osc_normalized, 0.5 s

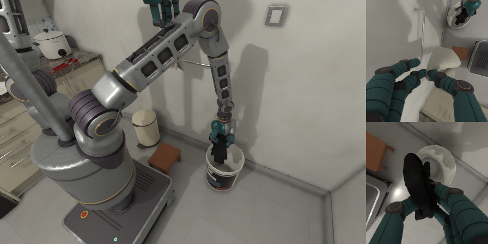R 565 -521 605, 9 -4 -100, 49 -87 8, 0, tips 0 -9 229, 37 -5 229, 0 19 238, -37 -5 229. L 633 -110 1279, 44 1 -90, -89 -8 -44, 0, tips 0 18 227, 37 -33 234, 0 -9 236, -37 -33 235. Camera -192 -674 1507, 62 37 -69, 49 -87 -4

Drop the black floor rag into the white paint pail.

[0.348, -0.119, -0.030, 0.009, -0.028, -0.334, 1.00, 0.000, 0.000, 0.000, 0.000, 0.000, 0.000, 0.000, 0.000, 0.000, 0.000, -0.008, -0.001, 0.662, -0.034, 0.256, 0.026, -0.036, -0.121, 1.00, 0.000, 0.000, 0.000, 0.000, 0.000, 0.000, 0.000, 0.000, 0.000, 0.000, 0.000, 0.000]
